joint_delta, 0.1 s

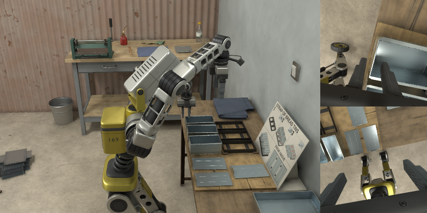R joints 155 3 -130 57 -22 107 -141, 399 -59 519, 0 0 -100, 0 -100 0, 110. L joints 34 98 -45 109 -88 78 -76, 325 472 116, 0 0 -100, 100 0 0, 28. Torso joints 404. Base. Camera 98 -1371 1095, 3 90 -44, 100 -4 -2

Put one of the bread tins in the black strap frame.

L484488482494483470503500
